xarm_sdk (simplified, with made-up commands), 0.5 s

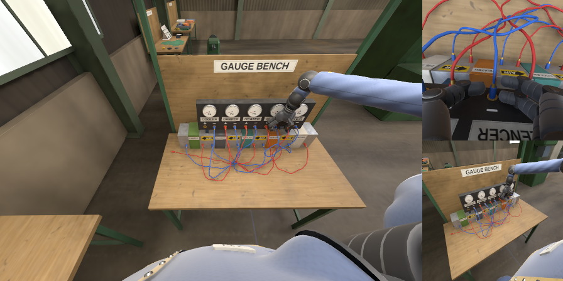R 773 -555 237, 18 -2 -98, 10 99 0, 24, tips 0 -24 158, 15 22 160, -15 22 160. Base. Camera 136 -21 885, 67 -9 -73, -14 -99 -1
arm.set_servo_cartesian([772.6, -555.3, 236.8, 179.8, 10.5, 174.0])
arm.set_gripper_position(133)
arm.move_thumb(0.0, -24.0, 158.5)
arm.move_index(15.2, 22.5, 160.0)
arm.move_middle(-15.2, 22.3, 160.3)
base.move(0.0, 0.0, 0.0)

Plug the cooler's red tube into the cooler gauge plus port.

arm.set_servo_cartesian([742.1, -550.0, 273.4, 179.7, 10.5, 175.5])
arm.set_gripper_position(124)
arm.move_thumb(0.0, -23.4, 158.4)
arm.move_index(15.2, 22.4, 160.2)
arm.move_middle(-15.2, 22.0, 160.4)
